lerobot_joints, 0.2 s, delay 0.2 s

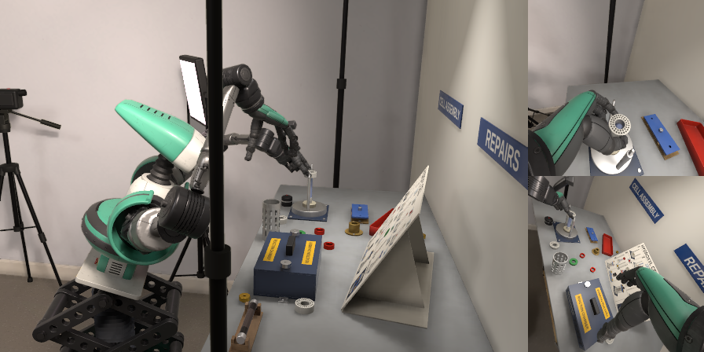R joints 156 57 -69 92 -71 110 -158, 435 -245 332, 0 -1 -100, 91 42 0, 96, tips 15 -12 123, 21 106 124, 4 106 125, -13 107 122, -28 104 102. L joints 139 52 -94 114 58 -100 144, 631 220 152, 67 -19 -72, -26 -96 1, 26, tips 15 -18 124, 15 -73 126, 6 -45 64, -10 -42 57, -22 -42 52. Torso joints 82. Base. Camera 297 -1473 629, 10 96 -28, 100 -10 1
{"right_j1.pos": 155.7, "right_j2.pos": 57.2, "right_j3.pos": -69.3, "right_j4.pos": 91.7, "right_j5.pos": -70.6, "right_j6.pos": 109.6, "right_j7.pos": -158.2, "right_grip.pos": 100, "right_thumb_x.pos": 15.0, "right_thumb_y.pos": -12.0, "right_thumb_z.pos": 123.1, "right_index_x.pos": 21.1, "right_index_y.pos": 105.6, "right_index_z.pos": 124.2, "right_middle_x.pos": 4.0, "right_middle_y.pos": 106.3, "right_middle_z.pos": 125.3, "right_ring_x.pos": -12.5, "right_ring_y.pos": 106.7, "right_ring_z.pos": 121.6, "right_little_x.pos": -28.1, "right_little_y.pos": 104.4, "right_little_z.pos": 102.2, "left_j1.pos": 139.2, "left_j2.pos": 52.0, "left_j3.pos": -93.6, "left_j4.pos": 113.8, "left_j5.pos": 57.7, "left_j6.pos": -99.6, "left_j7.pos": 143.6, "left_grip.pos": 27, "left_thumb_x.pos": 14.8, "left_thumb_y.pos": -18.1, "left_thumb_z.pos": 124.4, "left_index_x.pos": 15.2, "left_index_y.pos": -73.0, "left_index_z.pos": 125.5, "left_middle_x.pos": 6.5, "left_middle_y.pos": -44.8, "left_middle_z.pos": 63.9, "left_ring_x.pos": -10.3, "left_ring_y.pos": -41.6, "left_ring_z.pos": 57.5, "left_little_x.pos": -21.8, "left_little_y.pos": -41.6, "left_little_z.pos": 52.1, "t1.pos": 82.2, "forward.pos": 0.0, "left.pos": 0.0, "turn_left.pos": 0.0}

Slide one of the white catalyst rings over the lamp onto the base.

{"right_j1.pos": 155.4, "right_j2.pos": 57.3, "right_j3.pos": -69.4, "right_j4.pos": 92.0, "right_j5.pos": -70.6, "right_j6.pos": 109.3, "right_j7.pos": -158.2, "right_grip.pos": 100, "right_thumb_x.pos": 14.9, "right_thumb_y.pos": -12.0, "right_thumb_z.pos": 123.1, "right_index_x.pos": 21.1, "right_index_y.pos": 105.6, "right_index_z.pos": 124.2, "right_middle_x.pos": 3.9, "right_middle_y.pos": 106.3, "right_middle_z.pos": 125.3, "right_ring_x.pos": -12.6, "right_ring_y.pos": 106.7, "right_ring_z.pos": 121.6, "right_little_x.pos": -28.2, "right_little_y.pos": 104.3, "right_little_z.pos": 102.2, "left_j1.pos": 135.9, "left_j2.pos": 53.7, "left_j3.pos": -98.2, "left_j4.pos": 117.8, "left_j5.pos": 53.6, "left_j6.pos": -96.6, "left_j7.pos": 148.7, "left_grip.pos": 11, "left_thumb_x.pos": 15.1, "left_thumb_y.pos": -25.8, "left_thumb_z.pos": 123.5, "left_index_x.pos": 16.0, "left_index_y.pos": -65.3, "left_index_z.pos": 124.4, "left_middle_x.pos": 6.5, "left_middle_y.pos": -44.8, "left_middle_z.pos": 63.9, "left_ring_x.pos": -10.5, "left_ring_y.pos": -41.7, "left_ring_z.pos": 57.4, "left_little_x.pos": -21.5, "left_little_y.pos": -41.6, "left_little_z.pos": 52.0, "t1.pos": 83.5, "forward.pos": 0.2, "left.pos": 0.1, "turn_left.pos": 0.0}
